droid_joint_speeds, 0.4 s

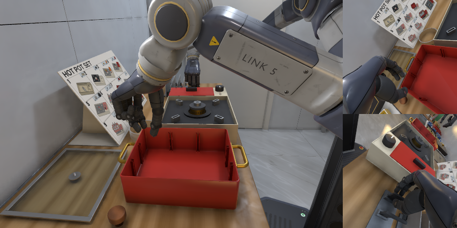R joints 39 65 -79 51 101 -89 -102, 517 -218 59, 0 0 -100, -35 94 0, 13, tips 15 33 124, 24 61 126, 6 61 125, -10 40 66, -21 39 59. L joints 102 58 -69 106 76 -81 -22, 383 431 192, 0 0 -100, -97 26 0, 24, tips 15 -27 124, 24 -66 125, 7 -66 125, -10 -40 66, -21 -39 60. Torso joints 607. Base. Camera 161 735 399, 42 -80 -43, -89 -45 -5

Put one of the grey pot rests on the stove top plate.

[0.00, 0.00, 0.00, 0.00, 0.00, 0.00, 0.00, 1.00, 0.000, 0.017, 0.000, 0.001, -0.025, 0.002, 0.000, -0.020, 0.000, 0.000, 0.000, 0.000, 0.000, 0.000, 0.000, 0.00, 0.00, 0.00, 0.00, 0.00, 0.00, 0.00, 0.75, 0.000, 0.000, 0.000, 0.000, 0.000, 0.000, 0.000, 0.000, 0.000, 0.000, 0.000, 0.000, 0.000, 0.000, 0.000, 0.000, 0.000, 0.000, 0.000]
